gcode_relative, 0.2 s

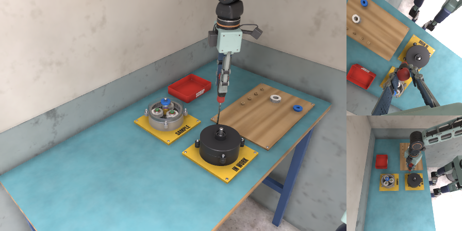R 548 32 1093, 1 0 -100, -76 65 0, 32. Base. Camera 83 720 1583, 56 -57 -60, -72 -70 -1

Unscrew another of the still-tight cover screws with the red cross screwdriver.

G91 G1 X-0.3 Y0.3 Z-2.9 A0.0 B0.0 C2.0 S0.2
